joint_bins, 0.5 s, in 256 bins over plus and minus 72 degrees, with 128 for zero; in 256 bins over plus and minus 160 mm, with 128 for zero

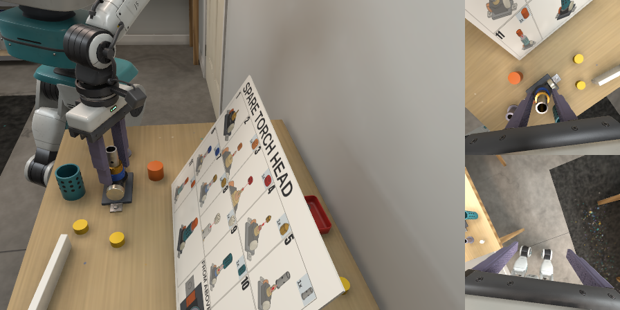R joints 123 14 -95 79 -58 98 -113, 439 -30 279, 0 0 -100, 0 -100 0, 128. L joints -36 126 10 94 120 -61 99, 438 458 58, 0 0 -100, 100 -3 0, 50. Torso joints 312. Base. Camera 880 829 547, -75 -21 -63, -32 95 6

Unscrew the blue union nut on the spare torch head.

128 128 128 128 128 128 128 255 123 117 142 128 115 118 30 99 128 128 128 128
